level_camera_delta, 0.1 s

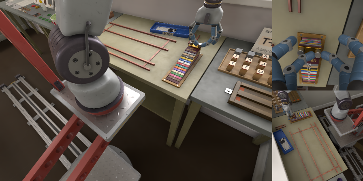R 256 372 548, 0 100 0, 87 0 -50, 82, tips 18 -49 147, 18 50 147, -18 13 145, -18 -13 144. Base. Camera 1225, -9 78 61, 99 11 0

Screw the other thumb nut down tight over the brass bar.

R506501493500557500501t500499500i500500500m500493497r500507497 B500500500
